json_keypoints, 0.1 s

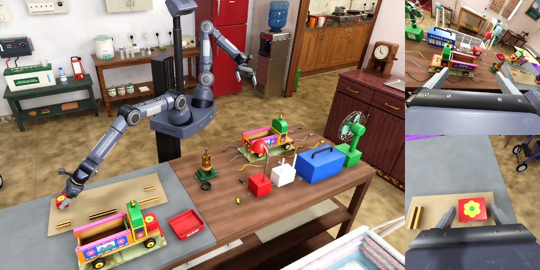R -133 -921 35, -43 -55 -72, -79 61 0, 80. L 368 191 358, 54 -74 -40, -68 -66 31, 110. Base. Camera 923 -1414 995, -41 74 -53, 88 48 0
{"right": {"points": [-81.3, -854.6, 121.0, -93.2, -951.1, 34.9, -171.9, -890.3, 35.0]}, "left": {"points": [302.9, 280.3, 405.9, 323.7, 148.2, 378.2, 412.0, 234.6, 337.8]}, "base": [0.0, 0.0, 0.000]}

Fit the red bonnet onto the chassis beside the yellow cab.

{"right": {"points": [-80.3, -855.2, 120.9, -108.1, -939.4, 34.7, -155.1, -903.0, 34.8]}, "left": {"points": [303.0, 280.1, 405.9, 323.7, 148.1, 378.4, 412.0, 234.4, 337.7]}}
